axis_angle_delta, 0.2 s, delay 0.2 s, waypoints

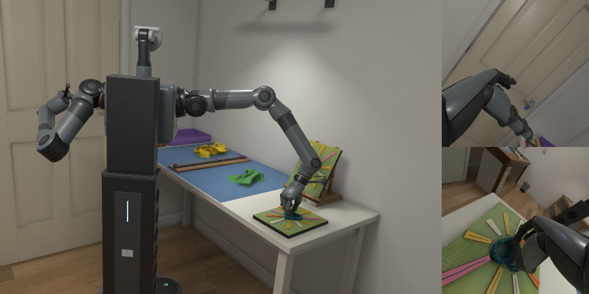R -69 -660 30, 0 0 -100, -63 78 0, 0, tips 17 40 107, 24 49 108, 6 45 63, -13 42 57. L 365 420 382, 91 -40 -12, -41 -90 -11, 96, tips 17 13 122, 29 -106 123, 6 -107 125, -18 -107 121. Camera -1472 -352 683, 96 0 -27, 3 -100 8

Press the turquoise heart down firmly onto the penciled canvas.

right position: 0.0 0.1 -1.8; rotation: -0.85 -0.08 0.53 0.8; thumb: 0.1 0.0 0.0; index: 0.0 -0.1 0.0; middle: 0.0 -0.1 0.4; ring: 0.0 -0.1 0.4
left position: 0.1 0.1 -0.1; rotation: -0.86 -0.07 -0.51 0.1
